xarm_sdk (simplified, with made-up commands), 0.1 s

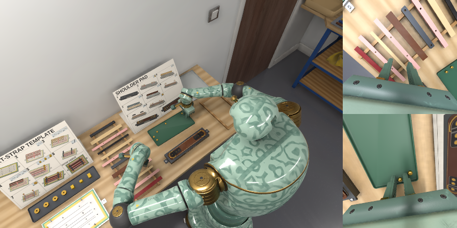R 528 -82 16, 0 0 -100, 100 -7 0, 18. L 398 352 98, 14 11 -98, 57 -82 -1, 38. Base. Camera -77 474 1277, 44 -32 -84, -62 -78 -3
right.set_servo_cartesian([528.2, -82.3, 15.9, -180.0, 0.0, 86.3])
right.set_gripper_position(141)
left.set_servo_cartesian([398.5, 352.3, 98.4, -179.6, -10.2, 34.4])
left.set_gripper_position(297)
base.move(0.0, 0.0, 0.0)

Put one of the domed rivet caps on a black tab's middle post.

right.set_servo_cartesian([528.6, -82.2, 17.4, -179.9, 0.0, 86.2])
right.set_gripper_position(118)
left.set_servo_cartesian([398.6, 352.2, 98.3, -179.6, -10.2, 34.4])
